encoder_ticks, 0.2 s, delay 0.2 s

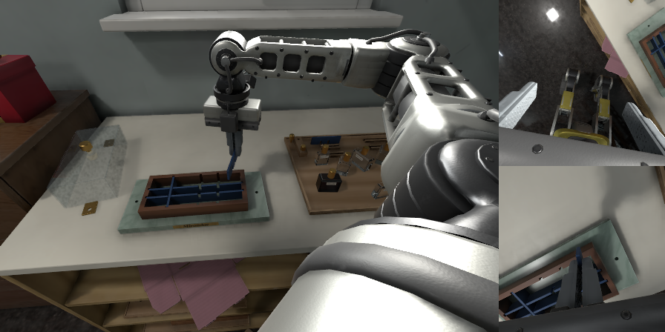R joints 94 70 -91 109 -88 92 95, 406 -331 111, 0 -1 -100, -83 -56 0, 4. L joints 147 26 -110 91 140 -99 59, 360 99 379, 0 0 -100, 0 -100 0, 110. Torso joints 297. Base. Head -46 42. Camera 98 -60 427, 52 -53 -67, -72 -70 0
3118,2845,1012,3290,1044,3099,3130,4,3725,2342,794,3080,3643,926,2723,110,297,0,0,2048,1525,2525

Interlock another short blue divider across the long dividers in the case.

3124,2685,976,3243,1050,3054,3064,0,3728,2339,794,3071,3646,920,2720,110,293,0,0,2048,1526,2525
